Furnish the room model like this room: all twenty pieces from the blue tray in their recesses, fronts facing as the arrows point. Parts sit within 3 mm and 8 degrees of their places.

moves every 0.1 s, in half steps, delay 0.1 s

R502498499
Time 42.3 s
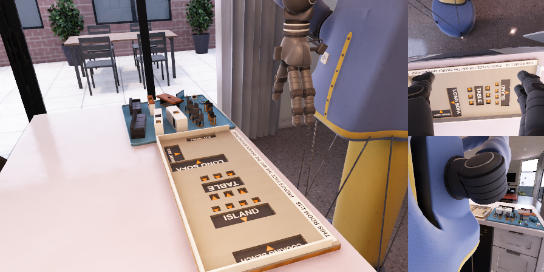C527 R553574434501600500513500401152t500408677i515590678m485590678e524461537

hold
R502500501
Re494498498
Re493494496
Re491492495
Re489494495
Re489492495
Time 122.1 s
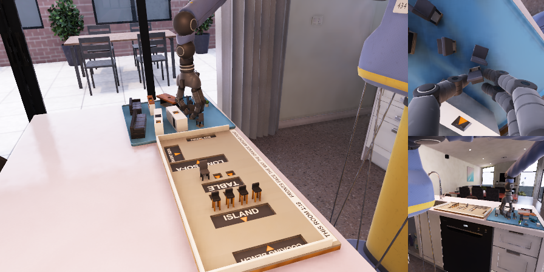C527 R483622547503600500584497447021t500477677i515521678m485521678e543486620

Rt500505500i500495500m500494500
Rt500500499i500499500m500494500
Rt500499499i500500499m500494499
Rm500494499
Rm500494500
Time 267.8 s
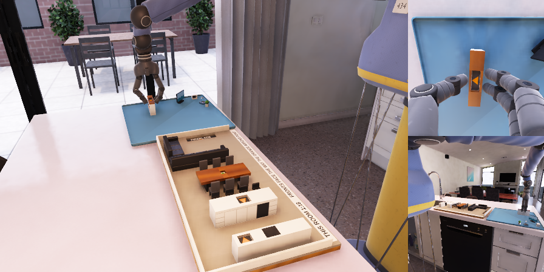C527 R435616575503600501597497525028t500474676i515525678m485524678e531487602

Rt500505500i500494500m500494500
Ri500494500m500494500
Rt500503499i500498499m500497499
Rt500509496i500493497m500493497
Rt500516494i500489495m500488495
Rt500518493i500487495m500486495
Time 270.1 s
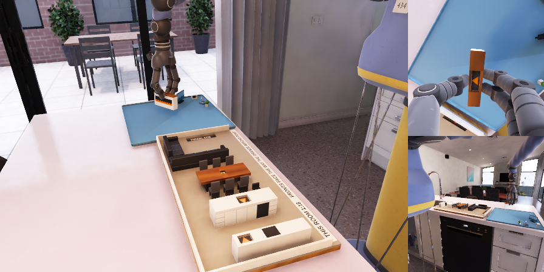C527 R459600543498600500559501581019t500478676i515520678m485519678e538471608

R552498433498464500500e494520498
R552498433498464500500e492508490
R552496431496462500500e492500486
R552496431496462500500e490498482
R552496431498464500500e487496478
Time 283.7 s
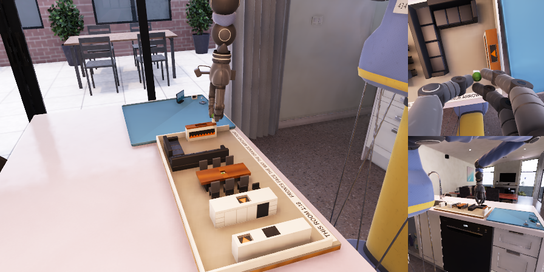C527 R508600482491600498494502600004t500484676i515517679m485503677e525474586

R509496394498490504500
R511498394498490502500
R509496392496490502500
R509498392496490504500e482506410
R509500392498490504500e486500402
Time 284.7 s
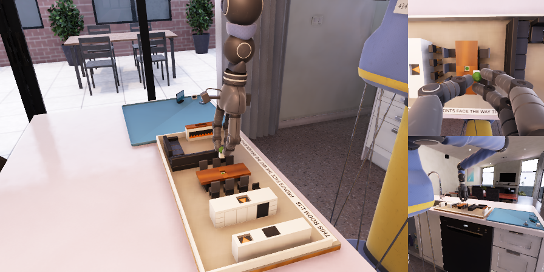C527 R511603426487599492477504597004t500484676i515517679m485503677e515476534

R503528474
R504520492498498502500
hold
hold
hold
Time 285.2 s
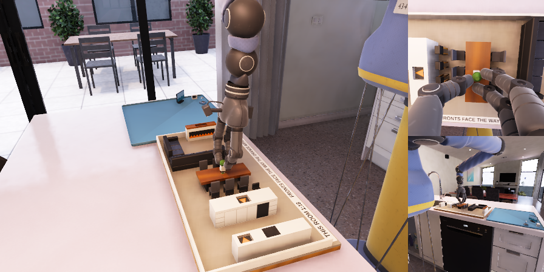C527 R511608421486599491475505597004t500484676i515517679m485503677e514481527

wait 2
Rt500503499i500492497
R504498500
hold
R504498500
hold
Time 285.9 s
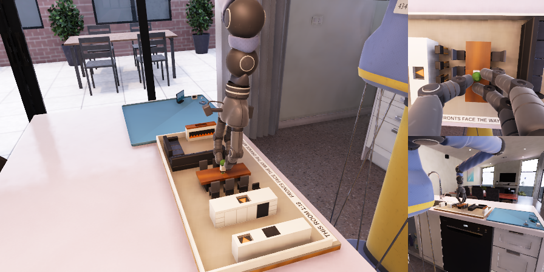C527 R512608421486599491475505597004t500484676i515517678m485503677e514481527

hold
R502504500498500496500
R502510502496500494500
R502510504
R502504502
R504500502
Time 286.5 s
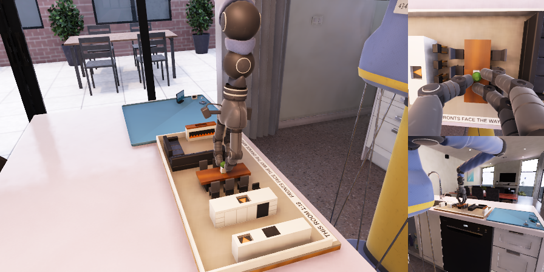C527 R512610422489599489475508597004t500484676i515517678m485503677e514483530

R504500502502500500500
R502500498508500496500
R500502494516500492500
R500504490520500490500
R500502488520500490500
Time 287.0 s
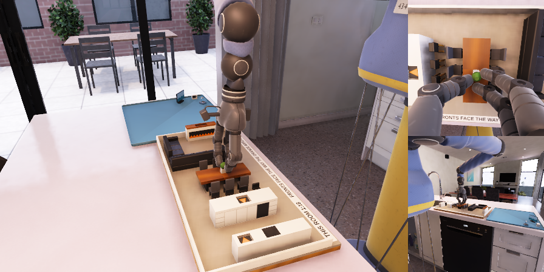C527 R512611422492600495475503597004t500483676i515517678m485503677e514483525

R500500492514500494500
hold
hold
hold
Rt500503499i500495498
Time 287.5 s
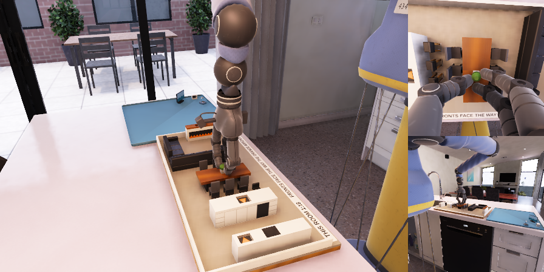C527 R511612421497600505475495597004t500483676i515516678m485503677e515482516

Rt500501500i500498500
Rt500499500i500501500m500501500
Rt500498500i500502500m500503500
Rt500496500i500503500m500504500
Rt500495500i500504500m500505500
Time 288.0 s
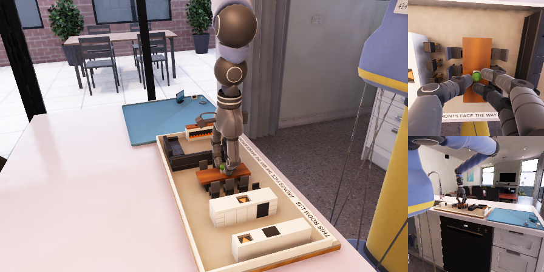C527 R511612421497600505475495597006t500482676i515518678m485504677e515483516

Rt500493500i500507500m500515501
Rt500495500i500503500m500515501
Ri500501500
Rm500506501
R504494498t500501500
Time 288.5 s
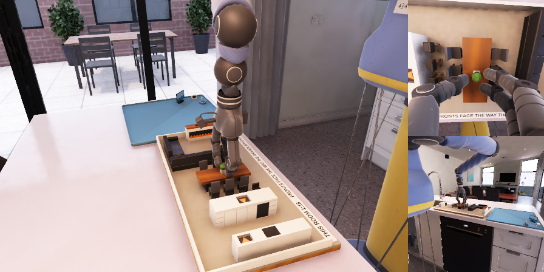C527 R511612421497600505475495597024t500475676i515523678m485519677e515483516

R504478498e502482500
R502458504m500501500e506452502
R499444528e509430522
R495442556t500498500i500502500m500503500e505440552
R490456582e502462580
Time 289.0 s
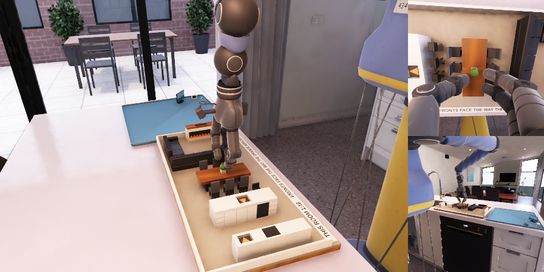C527 R511605424497600505475495597024t500476676i515523678m485522678e516473518

R486476598
R487490606500500498500
R487494604
R488496602
R488496602e512494596
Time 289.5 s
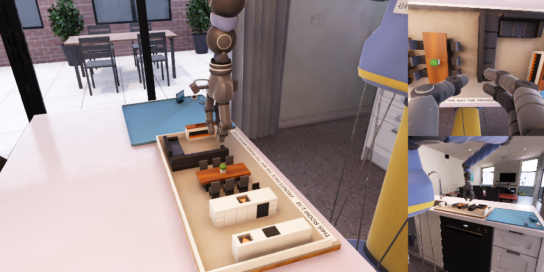C527 R507598450497600503475496597028t500474676i515524678m485524678e517467544

R488498604
R488498604
R488498604
R486496604e526504595
R488498604e530502593
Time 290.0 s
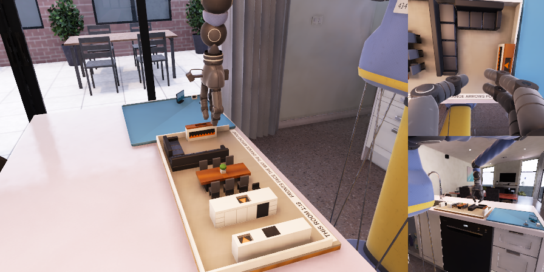C527 R503598478498600504475496597028t500474676i515524678m485524678e522466571

R488498604e534504593
R486496602500502500500e538506591
R488496604
R488496604
R488496604
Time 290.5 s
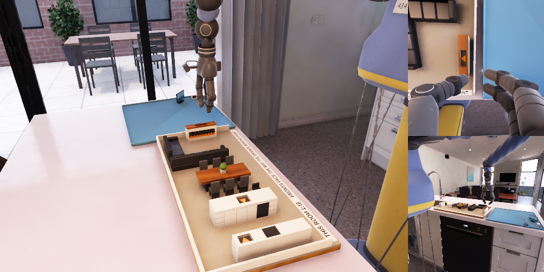C527 R500598507498600503476497597028t500474676i515524678m485524678e532467597

R487498606e548512581
R487498606502500498500e548508573
R486496604
R488496602
R489496606
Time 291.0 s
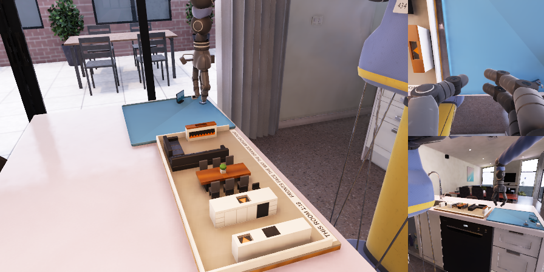C527 R496598536499600503476497597028t500474676i515524678m485524678e546469619

R489496604e551518561
R488498604e553516559
R486496604e551522555
R488496604e551520551
R489496606502502500500
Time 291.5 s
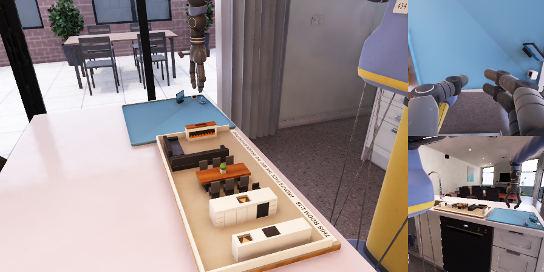C527 R492598565499600503476497597028t500474676i515524678m485524678e561475637

R488498604
R486498604
R488506602e537524531
R488516600e531522525
R490536590500500500500e524522519
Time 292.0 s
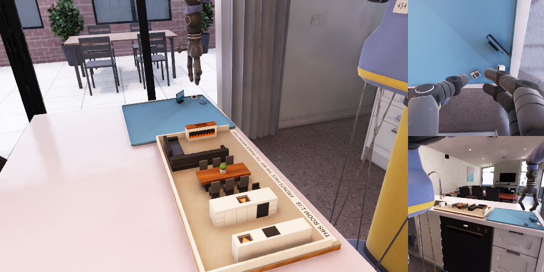C527 R488599594499600503476497597028t500474676i515524678m485524678e574481648

R492552576
R493558552e500532504
R497558528e496538502
R502548512e492536498
R502532502e492524496
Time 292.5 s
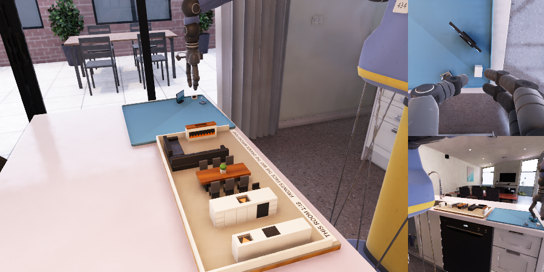C527 R485613612500600502476498597028t500474676i515525678m485524678e577488651

R504514498
hold
hold
hold
hold
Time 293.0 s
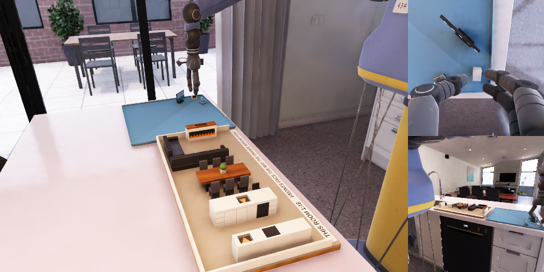C527 R485618612499600503477497597028t500474676i515525678m485524678e577491652

hold
R502496498
hold
R502494498
hold
R502496498
hold
R502500500
R502508502
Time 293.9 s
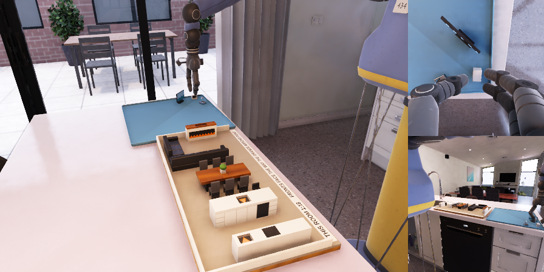C527 R485618612499600503477497597028t500474676i515525678m485524678e577491651

R502516502
R502520500
R502520498
R504516498
R502508498
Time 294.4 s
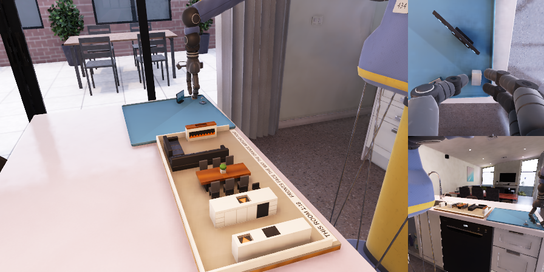C527 R485623613500600503477497597028t500474676i515525678m485524678e576492651

hold
hold
Rt500504500i500495500m500496500
Rt500505500i500494500m500495500
Rm500495500
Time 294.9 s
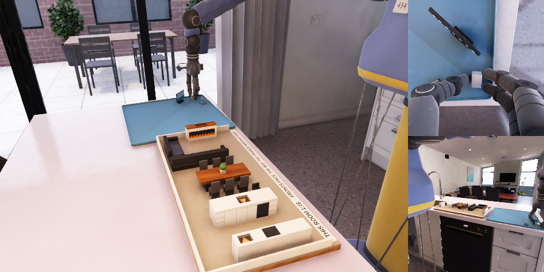C527 R485624613499600503477497597025t500476676i515523678m485523678e575492650

Rt500505500i500494500m500495500
Rt500504500i500494500m500495500
Rt500499500i500494500m500495500
Rt500502499i500498499m500498499
Rt500506498i500497498m500497499
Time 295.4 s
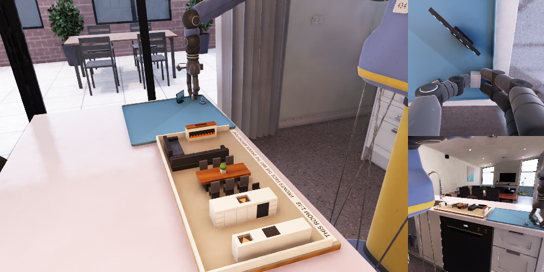C527 R485624613499600503477497597016t500478677i515516679m485517679e576492650

Rt500510497i500496498m500496498
Ri500495498
Rt500509497i500493498m500494498
Rt500508497
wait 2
R504476498500502500500
